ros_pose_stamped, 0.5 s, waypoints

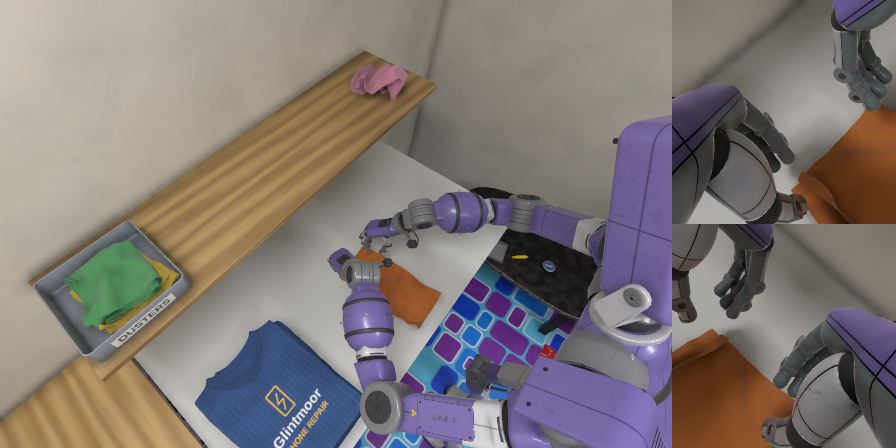R 572 -56 848, -4 10 -99, 93 36 0, 28, tips 15 25 124, 21 68 125, 4 68 125, -12 69 122. L 591 58 845, -2 -10 -99, -96 27 -1, 29, tips 15 -25 125, 21 -69 126, 5 -69 125, -12 -69 121. Base. Camera 305 451 1826, 36 -42 -83, -76 -65 0
right_pose: {position: {x: 0.5720, y: -0.0555, z: 0.8476}, orientation: {x: -0.566, y: -0.822, z: -0.032, w: 0.044}}
right_gripper: {position: 0.0280}
right_thumb: {thumb_x: 0.0147, thumb_y: 0.0251, thumb_z: 0.1242}
right_index: {index_x: 0.0209, index_y: 0.0681, index_z: 0.1249}
right_middle: {middle_x: 0.0040, middle_y: 0.0682, middle_z: 0.1249}
right_ring: {ring_x: -0.0121, ring_y: 0.0688, ring_z: 0.1219}
left_pose: {position: {x: 0.5905, y: 0.0578, z: 0.8452}, orientation: {x: 0.603, y: -0.796, z: 0.034, w: 0.038}}
left_gripper: {position: 0.0290}
left_thumb: {thumb_x: 0.0148, thumb_y: -0.0248, thumb_z: 0.1245}
left_index: {index_x: 0.0207, index_y: -0.0686, index_z: 0.1256}
left_middle: {middle_x: 0.0046, middle_y: -0.0689, middle_z: 0.1248}
left_ring: {ring_x: -0.0122, ring_y: -0.0691, ring_z: 0.1212}
base: {forward: 0.0000, left: 0.0000, turn_left: 0.000}

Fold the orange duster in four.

right_pose: {position: {x: 0.5951, y: -0.0604, z: 0.8377}, orientation: {x: -0.571, y: -0.819, z: -0.031, w: 0.044}}
right_thumb: {thumb_x: 0.0148, thumb_y: 0.0257, thumb_z: 0.1242}
right_index: {index_x: 0.0209, index_y: 0.0676, index_z: 0.1249}
right_middle: {middle_x: 0.0040, middle_y: 0.0678, middle_z: 0.1249}
right_ring: {ring_x: -0.0121, ring_y: 0.0684, ring_z: 0.1219}
left_pose: {position: {x: 0.5949, y: 0.0422, z: 0.8368}, orientation: {x: 0.616, y: -0.786, z: 0.029, w: 0.045}}
left_gripper: {position: 0.0289}
left_thumb: {thumb_x: 0.0146, thumb_y: -0.0248, thumb_z: 0.1245}
left_index: {index_x: 0.0207, index_y: -0.0687, index_z: 0.1256}
left_middle: {middle_x: 0.0046, middle_y: -0.0689, middle_z: 0.1253}
base: {forward: 0.0001, left: -0.0001, turn_left: 0.000}
